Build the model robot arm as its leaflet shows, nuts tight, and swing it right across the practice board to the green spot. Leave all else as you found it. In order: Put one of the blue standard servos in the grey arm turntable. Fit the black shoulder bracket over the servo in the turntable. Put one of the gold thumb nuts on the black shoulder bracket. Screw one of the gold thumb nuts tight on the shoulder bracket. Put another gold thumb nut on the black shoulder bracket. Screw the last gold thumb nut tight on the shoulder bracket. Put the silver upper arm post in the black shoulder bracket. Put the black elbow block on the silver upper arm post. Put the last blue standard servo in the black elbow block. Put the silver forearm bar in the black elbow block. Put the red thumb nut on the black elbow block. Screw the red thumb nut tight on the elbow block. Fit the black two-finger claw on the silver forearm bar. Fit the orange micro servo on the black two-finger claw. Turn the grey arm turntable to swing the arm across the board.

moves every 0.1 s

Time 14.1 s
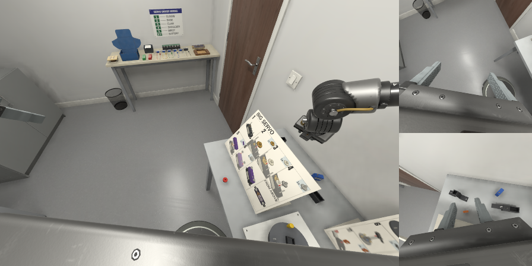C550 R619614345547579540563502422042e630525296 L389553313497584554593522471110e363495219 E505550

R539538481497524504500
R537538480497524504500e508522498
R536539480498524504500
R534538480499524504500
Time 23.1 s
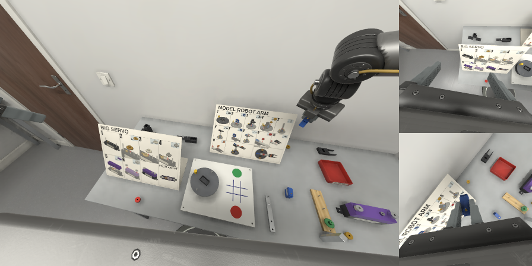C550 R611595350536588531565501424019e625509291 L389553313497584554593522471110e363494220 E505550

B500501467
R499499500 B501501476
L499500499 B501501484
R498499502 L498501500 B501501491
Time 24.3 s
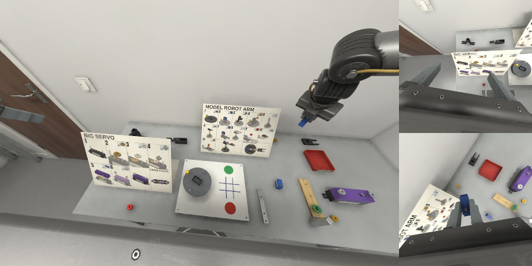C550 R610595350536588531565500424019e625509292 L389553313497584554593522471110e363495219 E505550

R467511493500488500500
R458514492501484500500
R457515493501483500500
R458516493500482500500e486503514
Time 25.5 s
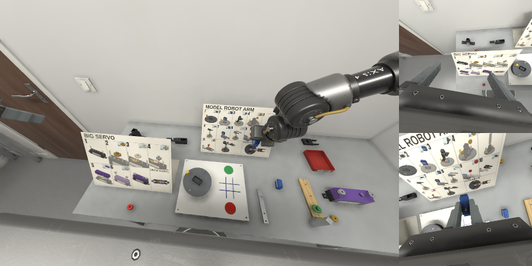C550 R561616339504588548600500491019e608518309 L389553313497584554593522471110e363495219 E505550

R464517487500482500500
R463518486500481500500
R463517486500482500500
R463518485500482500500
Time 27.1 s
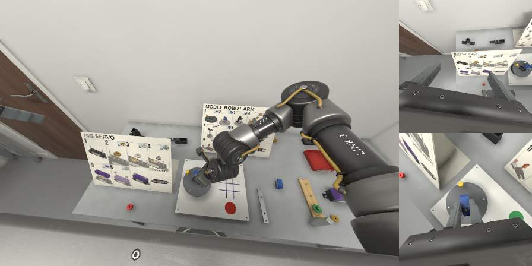C550 R497647311462588528558500581019e572558325 L389553313497584554593522471110e363495219 E505550

R493515497
R501510500
R502505500
R501503500
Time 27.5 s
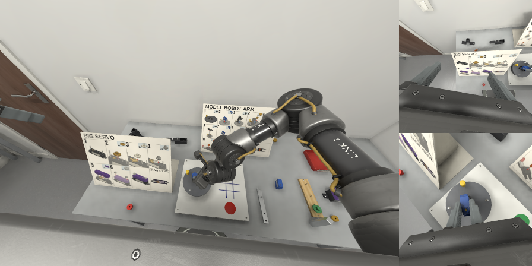C550 R496651311462588527558500582019e571563325 L389553313497584554593522471110e363495219 E505550

R500503500
hold
hold
hold
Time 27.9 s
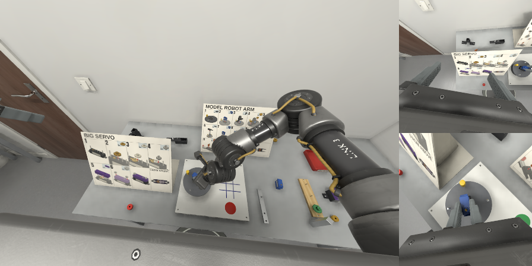C550 R497652311462588527558500582019e572564324 L389553313497584554593522471110e363495219 E505550

hold
hold
hold
R501500500
R502502499
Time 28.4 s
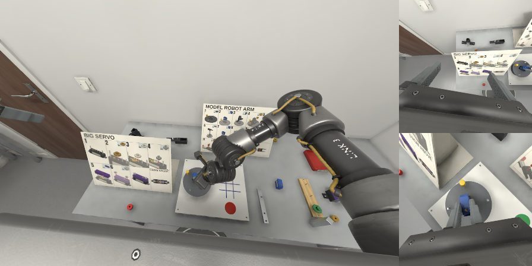C550 R497652311462588527558500582019e572564324 L389553313497584554593522471110e363495219 E505550

R502504499
R500505500
R500505500
R500505500
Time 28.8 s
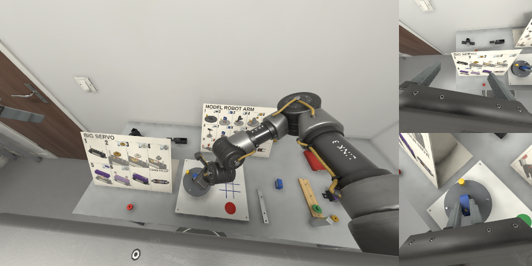C550 R497654311462588527558500582019e572566324 L389553313497584554593522471110e363495219 E505550

R500504500
R500500500
hold
hold
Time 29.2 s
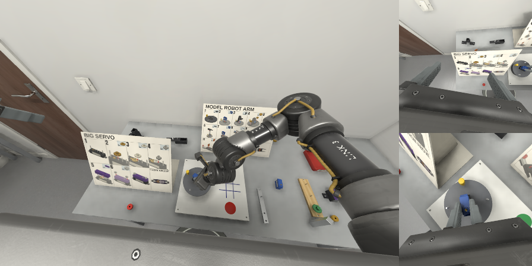C550 R497654311462588527558500582019e573566324 L389553313497584554593522471110e363495219 E505550

hold
hold
hold
R500499500
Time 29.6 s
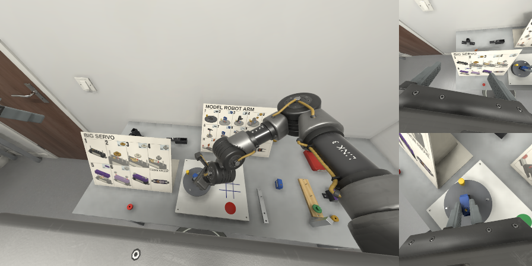C550 R497654311462588527558500582019e573566324 L389553313497584554593522471110e363495219 E505550

R500498500
R500497500500500501500
R499498500501500502500
R499500501
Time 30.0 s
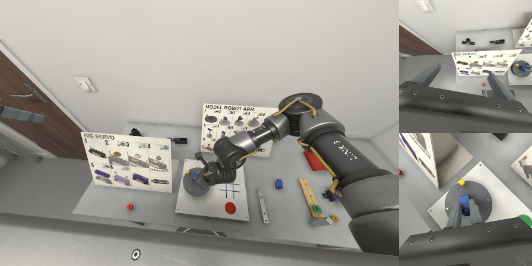C550 R497653311461588528558500582019e574566324 L389553313497584554593522471110e363495219 E505550

R500502501
R500503500
R500503500
R500504500
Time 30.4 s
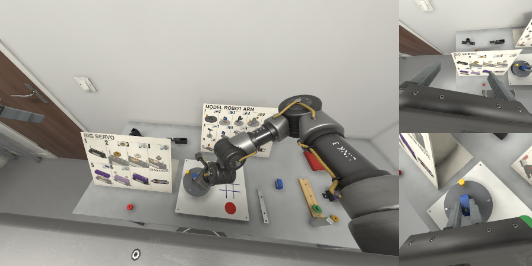C550 R497654311460587528558500582019e574567324 L389553313497584554593522471110e363495219 E505550

R501505500
R500505500
R500505500
R500504500
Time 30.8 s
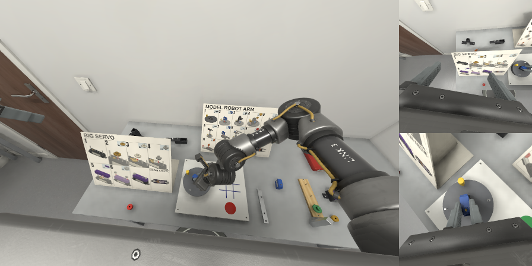C550 R497656311460587528558500582019e574569323 L389553313497584554593522471110e363495219 E505550

R500502500
hold
hold
R500500500500500500513
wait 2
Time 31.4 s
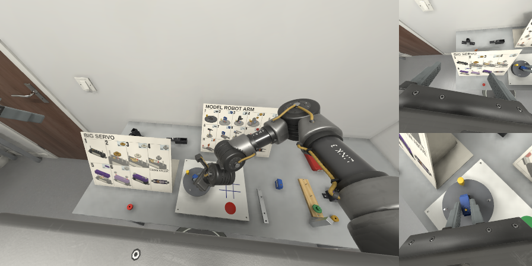C550 R497657312460588528558500582029e575570323 L389553313497584554593522471110e363495219 E505550

hold
hold
hold
R504488501
R510477503500502501500
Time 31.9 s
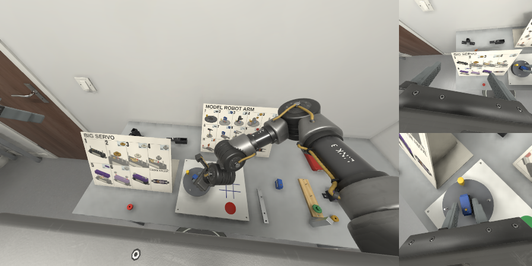C550 R497657311460588528558500582032e575569323 L389553313497584554593522471110e363495219 E505550

R527478508501508501500
R544486514501513501500
R554492518501516501500e545486492
R557495521501518501500e546487488
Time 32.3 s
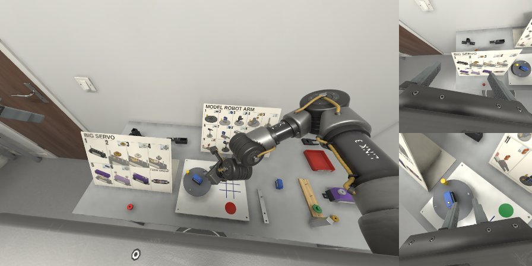C550 R513648317464586535570500571032e589561322 L389553313497584554593522471110e363495219 E505550

R556496521501519500500e545491487
R555498521501520500500e543493484
R554499522501519500500
R555499523500518500500
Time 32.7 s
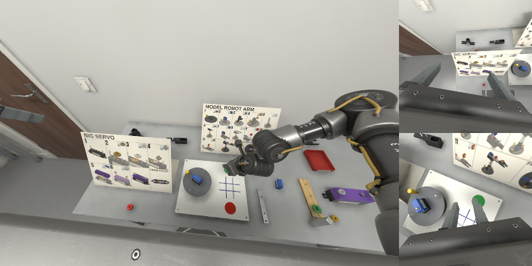C550 R536647327475586545587500549032e608558315 L389553313497584554593522471110e363495219 E505550

R556499522500518499500
R556498522500517499500
R554499521499515500500e535492473
R551499520499512500500e534492473
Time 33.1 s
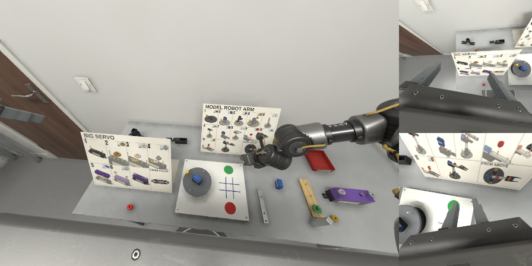C550 R559647336487586549597500526032e625555305 L389553313497584554593522471110e363495219 E505550

R544500516500508500500e529495474
R534502512500505500500e522499479
R519502507e512501488
hold
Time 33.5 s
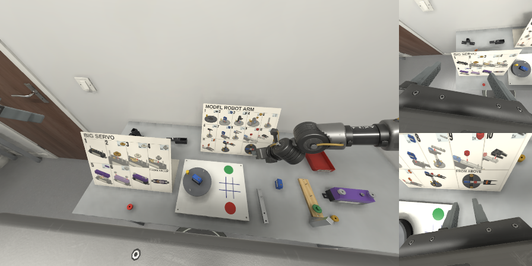C550 R573647341491586549598500518032e634554296 L389553313497584554593522471110e363495219 E505550

hold
hold
hold
hold
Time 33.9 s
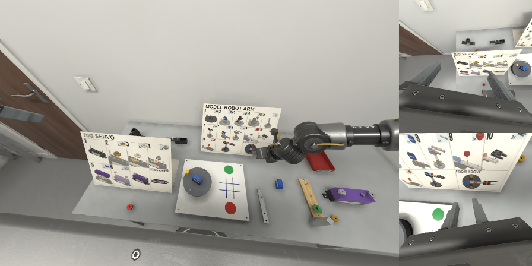C550 R574647341491586549598500518032e635554296 L389553313497584554593522471110e363495219 E505550

L500500500500500499500
L497501502501499498500
L493502505501498495500
L489504508502497492500
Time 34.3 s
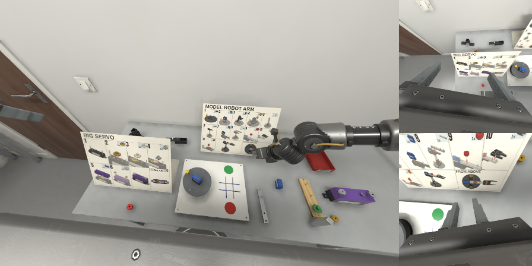C550 R574647342491586550598500518032e634554296 L388553313498584554594520472110e361497219 E505550

L486507511502496490500
L484511514502495488500
L483515517501495486500
L482520520501495485500e477541513
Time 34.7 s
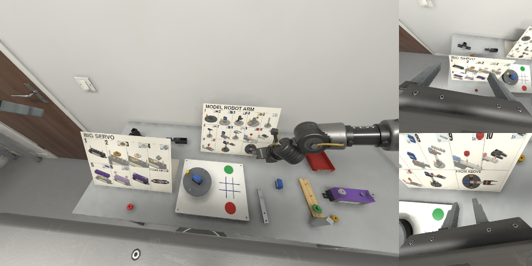C550 R574647342491586550598500518032e634554296 L382557318509582557597505478110e353509221 E505550

L483525523500495484500e477546518
R500500500 L485532528499495483500e479548524
L489539531497496483500e482548530
L496544535496498484500e485549537
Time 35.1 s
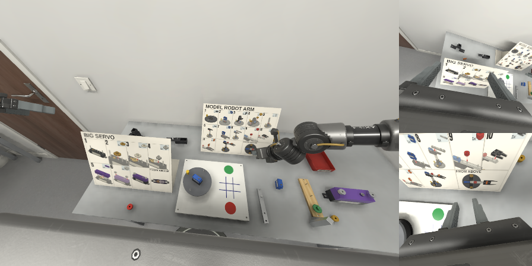C550 R574647341491586550598500518032e635554296 L375568329525578557597480485110e344529231 E505550

L504547538495500487500e490546544
L512550541494501489500e496542552
L519551542492502491500e502537557
L525550542491504494500e508531560
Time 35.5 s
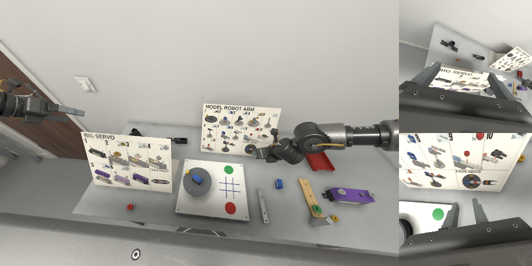C550 R574647341491586550598500518032e635554296 L378589345540576551591461487110e342547252 E505550

L529547540491505498500e513523561
L530541540492506502500e518511562
L529535538493507505500e522503562
L526527535494507508500e526496557
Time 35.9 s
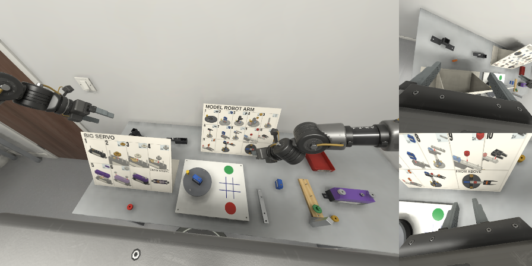C550 R574647341491586550598500518032e635554296 L389608362546581537589457485110e349554279 E505550

L521521532494507511500e530488554
L514513530496506513500e530484548
L508506529497505514500e532482543
L502499527498504515500e530477536
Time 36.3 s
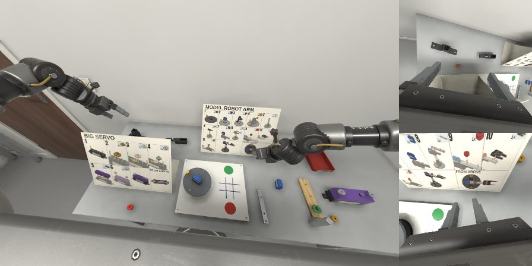C550 R574648341491586550598500518032e634554296 L397617377534591525593471478110e362548300 E505550

L498494524499504515500e529476530
L495488522501503514500e526478524
L494487519501502513500e523478518
L493487516501501511500e520481514
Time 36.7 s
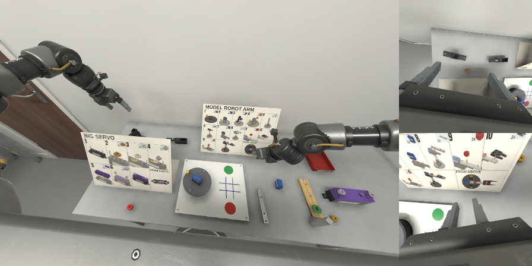C550 R574647341491586550598500518032e634554296 L395613387516596524596490473110e373538311 E505550

L493488512501501509500e515485509
L495490508501500506500
L497494505501500503500
hold
